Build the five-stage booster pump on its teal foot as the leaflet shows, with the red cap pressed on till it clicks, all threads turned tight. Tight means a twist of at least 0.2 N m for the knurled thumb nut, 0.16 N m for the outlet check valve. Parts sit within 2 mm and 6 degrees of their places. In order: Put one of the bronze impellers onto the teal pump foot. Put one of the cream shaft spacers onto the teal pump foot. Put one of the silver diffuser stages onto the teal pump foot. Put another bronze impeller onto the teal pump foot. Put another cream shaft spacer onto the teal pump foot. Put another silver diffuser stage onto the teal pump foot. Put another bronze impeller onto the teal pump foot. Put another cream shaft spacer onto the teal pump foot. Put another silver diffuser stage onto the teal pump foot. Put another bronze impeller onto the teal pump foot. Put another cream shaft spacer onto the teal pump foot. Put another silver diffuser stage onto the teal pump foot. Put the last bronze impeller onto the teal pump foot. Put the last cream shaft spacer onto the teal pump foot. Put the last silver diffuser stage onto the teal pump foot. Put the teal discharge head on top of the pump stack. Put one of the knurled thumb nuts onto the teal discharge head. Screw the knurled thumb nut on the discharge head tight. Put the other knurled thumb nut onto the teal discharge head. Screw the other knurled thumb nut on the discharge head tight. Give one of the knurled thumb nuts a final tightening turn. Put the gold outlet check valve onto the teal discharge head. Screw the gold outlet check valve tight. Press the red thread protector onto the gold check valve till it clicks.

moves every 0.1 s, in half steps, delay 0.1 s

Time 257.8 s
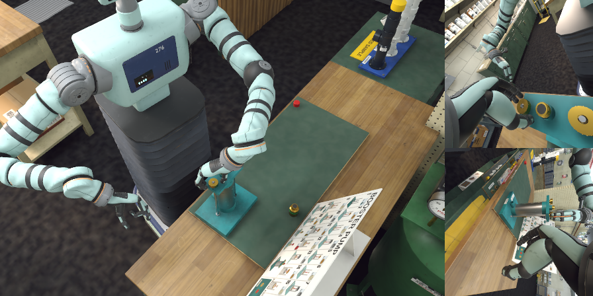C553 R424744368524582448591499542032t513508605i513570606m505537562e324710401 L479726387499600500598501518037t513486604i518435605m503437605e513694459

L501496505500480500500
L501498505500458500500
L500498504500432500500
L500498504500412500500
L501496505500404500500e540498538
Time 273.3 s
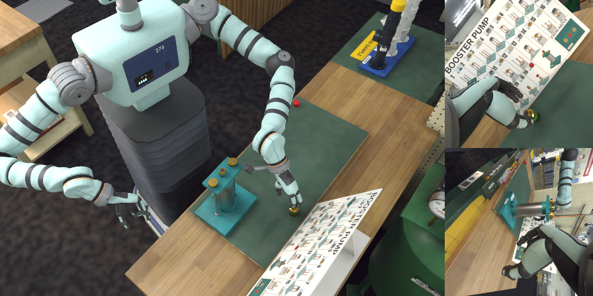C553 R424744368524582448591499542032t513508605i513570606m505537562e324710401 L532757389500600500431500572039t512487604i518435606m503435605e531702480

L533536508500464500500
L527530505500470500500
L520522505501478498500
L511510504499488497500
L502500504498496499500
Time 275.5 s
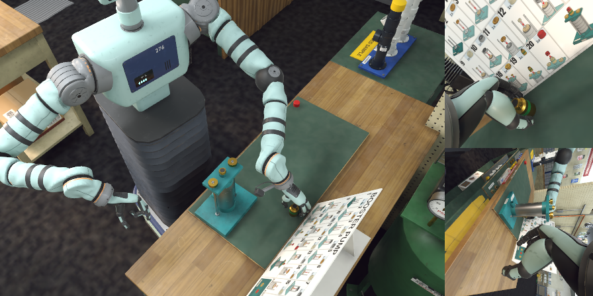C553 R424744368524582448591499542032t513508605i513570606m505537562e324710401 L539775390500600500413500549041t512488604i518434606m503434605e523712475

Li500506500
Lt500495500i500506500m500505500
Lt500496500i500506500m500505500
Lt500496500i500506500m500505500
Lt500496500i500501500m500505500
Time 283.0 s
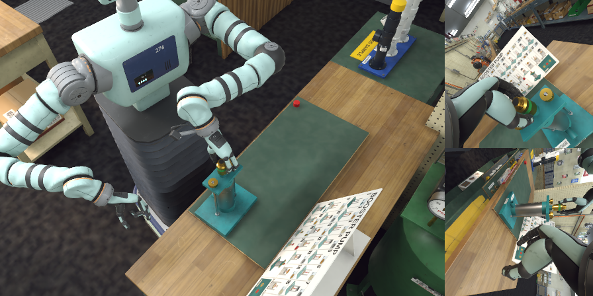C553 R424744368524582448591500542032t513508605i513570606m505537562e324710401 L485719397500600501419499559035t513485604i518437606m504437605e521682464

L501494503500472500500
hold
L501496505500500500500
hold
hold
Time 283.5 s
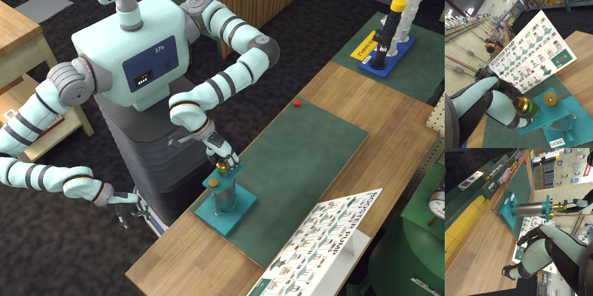C553 R424744368524582448591500542032t513508605i513570606m505537562e324710401 L485718397500600500409500542035t513485604i518437606m504437605e516673461

L499498502
Lt500497500i500503500m500502500
Lt500495500i500506500m500505500
hold
Lt500496500i500506500m500505500
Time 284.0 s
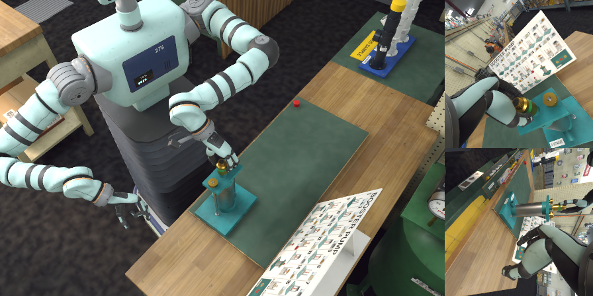C553 R424744368524582448591499542032t513508605i513570606m505537562e324710401 L485718397500600500409500542029t513482604i518441606m504440605e516673460

Lt500496500i500501500m500505500
Lt499501500m500505500
Lm500505500
Lt500495499i499506499m500501500
Lt501487497i499511497m500503498
Lt502480494i499515496m500505497
L498496503500506500500t502479494i500515495m500506497
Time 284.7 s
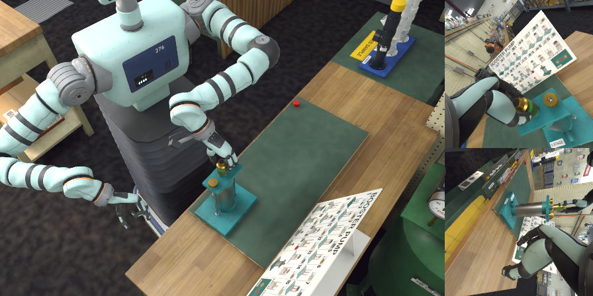C553 R424744368524582448591499542032t513508605i513570606m505537562e324710401 L485718397500600500409500542023t513479604i518443606m504445605e516673460

L498498503500542500500m500506498
L498498503500582500500t502480494i499516495e546596537
L500498504499598502500m500507498
L500498504499600502500
L500498504499602502500
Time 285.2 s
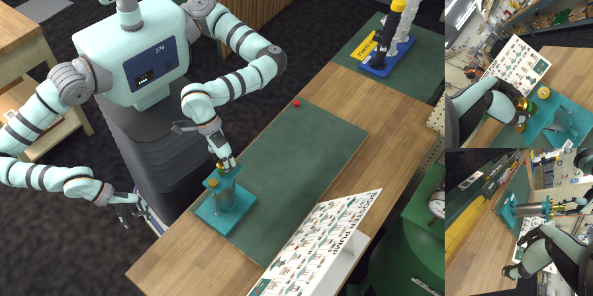C553 R424744368524582448591499542032t513508605i513570606m505537562e324710401 L485718397500600501441499580021t512477604i517443606m503445605e524689467

L500498504499602502500
L500498504497602501500e507552527
L500498504497602501500
L500498504499602502500e489524496
L500498504500602500500
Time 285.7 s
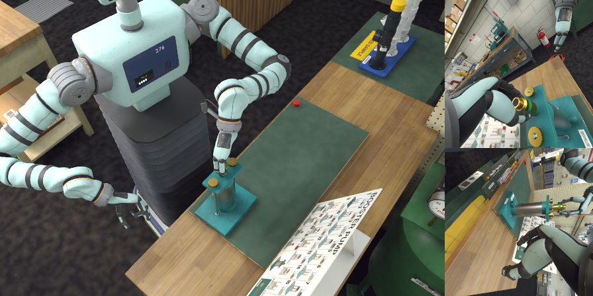C553 R424744368524582448591499542032t513508605i513570606m505537562e324710401 L485719396501600501522499598021t512477604i517442606m503445605e528704476

L500498504500602500500
L500496504501600503500e464482455
L500496504501600503500
L500498504500600500500
L500496504498600499500
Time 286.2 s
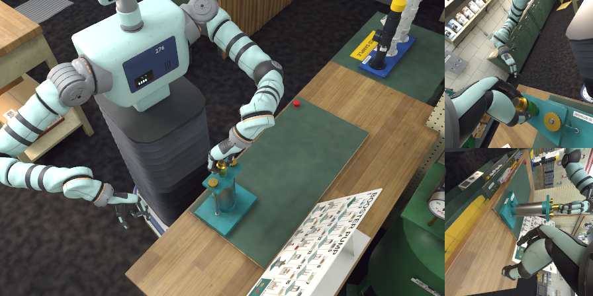C553 R424744367524582448591499542032t513508605i513570606m505537562e324710401 L485719396500600501596500529021t512478604i517443606m503445605e520701467

L500496504498594499500
L500496504500558500500
hold
hold
hold
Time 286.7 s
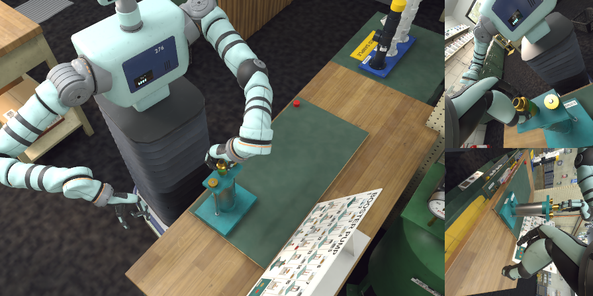C553 R423744368524582448591499542032t513508605i513570606m505537562e324710401 L485719396499600501594501466021t513478604i517443606m503446605e509689456

Lt501485495i500513496m501504498
L501496505498494499500t500495499i500504499m500502499
L501496505498488499500t500501500i500499500m500499500
L501496505500478500500t500501500i500499500m500499500
L501498505501448498500t501501500i500498500m500498500
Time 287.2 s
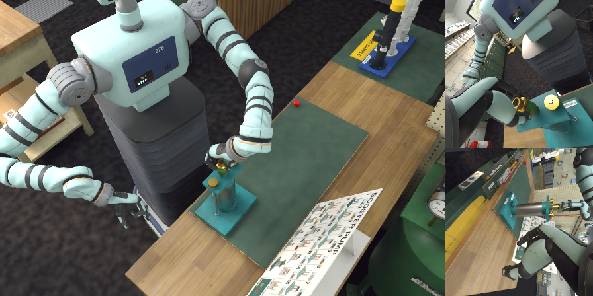C553 R424744368525582448591499542032t513508605i513570606m505537562e324710401 L485719396500600500595500470023t512479604i517442606m503445605e510690457

L501498505501418498500t501502500i500498500m500498500e550554546
L501498505499406502500t501505500i500494500m500494500
L501496505499402502500i500496500m500493500
L500496504499400502500t500503500i500498500m501495500
L498498503497400501500m501498500e532524544
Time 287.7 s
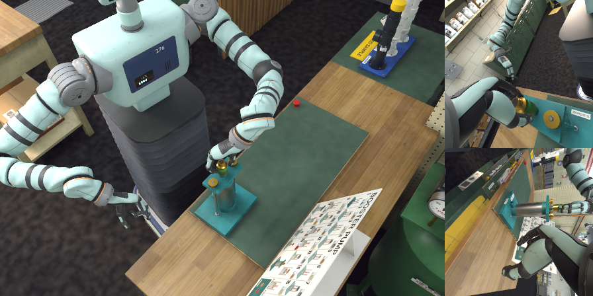C553 R424744368525582448591499542032t513508605i513570606m505537562e324710401 L486719396501600501592499540034t513484604i517436606m503438605e522701468

L500498504497402501500
L500496504499404502500e518494520
L500496504500404500500
L499496502500402500500e502470489
L499498502500402500500
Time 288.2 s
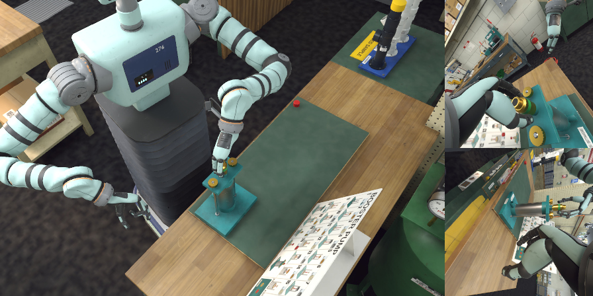C553 R424744368524582448591499542032t513508605i513570606m505537562e324710401 L485719397501600501523499597036t512485604i517436606m504436605e529702476

L498496503498404499500
L500496504498402499500
L498496503500402500500
L498496503500402500500
L499496502501408498500
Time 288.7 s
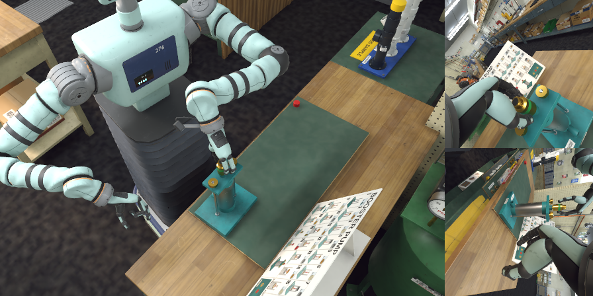C553 R424744368524582448591499542032t513508605i513570606m505537562e324710401 L485719397500600500443500582036t512485604i517436606m504436605e524686467

L501494503501442498500
hold
hold
L501496505500500500500
hold
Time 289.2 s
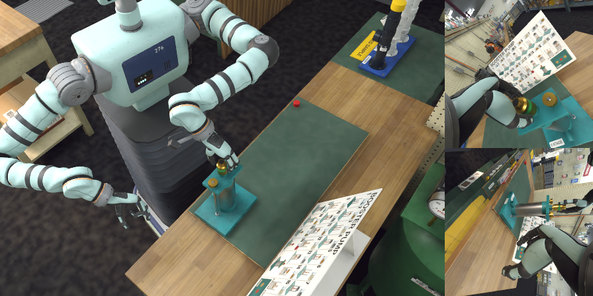C553 R424744368524582448591499542032t513508605i513570606m505537562e324710401 L485719397500600500409500542036t512485604i517436606m504436605e516673461

L499498502
L499498502t500497500i500504500m500503500
Lt500495500i500506500m500505500
Lt500495500i500507500m500505500
Lt500495500i500507500m500505500
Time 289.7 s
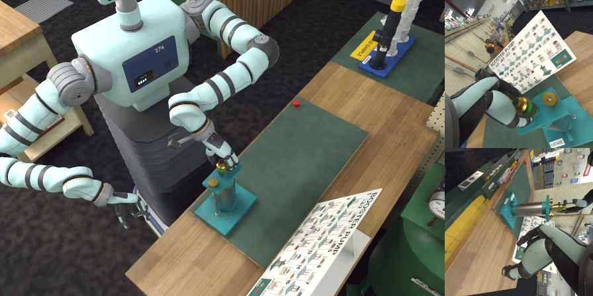C553 R424744368524582448591499542032t513508605i513570606m505537562e324710401 L485719397500600500409500542031t513483604i517440606m504439605e516673460

Lt500496500i500501499m500505500
Lt500501500m500505500
Lm500505500
Lt500495499i500507499m500501499
Lt501486497i500512498m500504498
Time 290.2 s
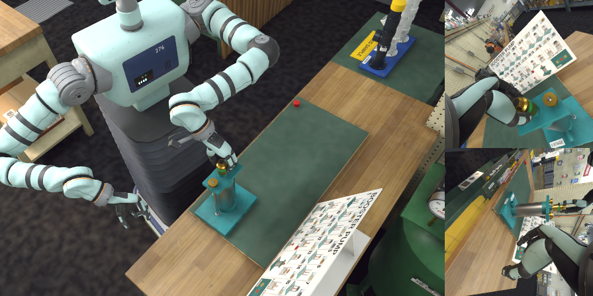C553 R424744368524582448591499542032t513508605i513570606m505537562e324710401 L485719397500600500409500542025t513481605i517441605m504444606e516673460

Lt502478494i500516496m500507497
L498496503500506500500t502481494i500514496m500506497e505516503
L498498503500542500500t501485496i499512497m500504498
L498498503501582503500i499513496m500505498
L500498504499598502500t503483495i499515496
L500498504497600501500t503481494i499517495m501507498
